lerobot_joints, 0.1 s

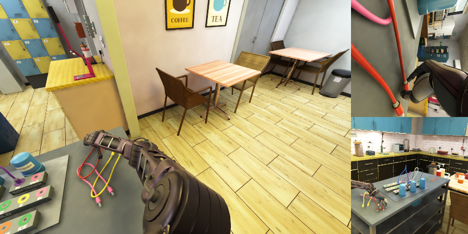R joints 39 43 -26 50 22 -34 -23, 604 -522 13, 14 -66 -74, 98 21 0, 13, tips 12 22 104, 13 57 106, 6 36 62, -8 34 56, -18 33 50. Torso joints 721. Base. Head -78 37. Camera 69 -88 596, 16 -78 -60, -98 -20 0
{"j1.pos": 38.8, "j2.pos": 42.7, "j3.pos": -25.7, "j4.pos": 49.6, "j5.pos": 21.9, "j6.pos": -33.9, "j7.pos": -22.5, "grip.pos": 16, "thumb_x.pos": 12.5, "thumb_y.pos": 21.6, "thumb_z.pos": 104.1, "index_x.pos": 12.5, "index_y.pos": 57.4, "index_z.pos": 105.5, "middle_x.pos": 5.6, "middle_y.pos": 36.2, "middle_z.pos": 62.5, "ring_x.pos": -8.3, "ring_y.pos": 33.6, "ring_z.pos": 55.7, "little_x.pos": -18.2, "little_y.pos": 32.6, "little_z.pos": 50.4, "t1.pos": 720.9, "forward.pos": 0.0, "left.pos": 0.0, "turn_left.pos": 0.0, "pan.pos": -78.2, "tilt.pos": 37.1}

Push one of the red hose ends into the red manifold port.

{"j1.pos": 39.0, "j2.pos": 42.2, "j3.pos": -25.9, "j4.pos": 48.3, "j5.pos": 21.7, "j6.pos": -32.9, "j7.pos": -22.8, "grip.pos": 16, "thumb_x.pos": 12.6, "thumb_y.pos": 21.4, "thumb_z.pos": 104.0, "index_x.pos": 13.0, "index_y.pos": 57.9, "index_z.pos": 105.0, "middle_x.pos": 4.7, "middle_y.pos": 36.3, "middle_z.pos": 61.8, "ring_x.pos": -9.1, "ring_y.pos": 33.6, "ring_z.pos": 55.2, "little_x.pos": -18.0, "little_y.pos": 32.7, "little_z.pos": 50.5, "t1.pos": 720.8, "forward.pos": 0.0, "left.pos": 0.0, "turn_left.pos": 0.0, "pan.pos": -78.2, "tilt.pos": 37.1}
